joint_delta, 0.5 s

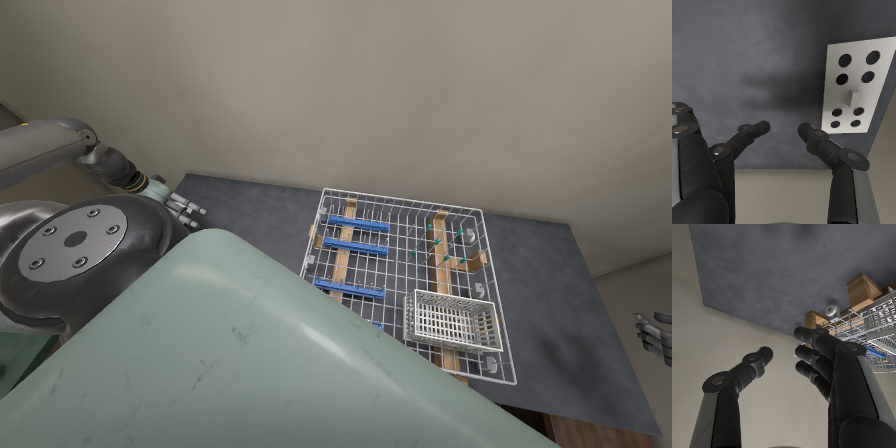R joints 113 97 -115 107 -55 18 -44, 494 -449 268, 46 45 -77, -81 56 -16, 25, tips 0 -22 145, 23 20 147, 0 21 146, -23 20 147. L joints 87 118 -107 91 -65 6 -15, 188 698 133, 12 -4 -99, -20 98 -7, 31, tips 0 25 145, 23 -100 131, 0 -24 146, -23 -103 129. Torso joints 852. Base. Camera 109 37 735, 45 28 -85, 54 -84 0

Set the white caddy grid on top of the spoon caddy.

R501501502500497500500500t500500500i500501500m500500500r500500500 L486339333148564709466499t500501500i500497497m500500500r500500500 T498 B500500500
